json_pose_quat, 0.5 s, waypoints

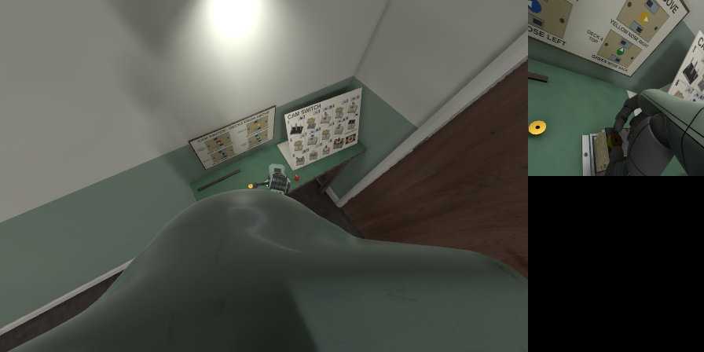R 500 -156 72, 2 -1 -100, 95 -31 3, 12, tips 18 35 128, 29 78 131, 8 54 84, -13 50 74. Camera 92 -14 965, 44 -10 -89, -22 -98 0
{"arm": {"position": [0.500, -0.156, 0.072], "rotation": [0.010, 0.808, 0.589, 0.008], "gripper": 0.012, "thumb": [0.018, 0.035, 0.128], "index": [0.029, 0.078, 0.131], "middle": [0.008, 0.054, 0.084], "ring": [-0.013, 0.050, 0.074]}}

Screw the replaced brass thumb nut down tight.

{"arm": {"gripper": 0.000, "thumb": [0.014, 0.049, 0.126], "index": [0.032, 0.064, 0.127]}}
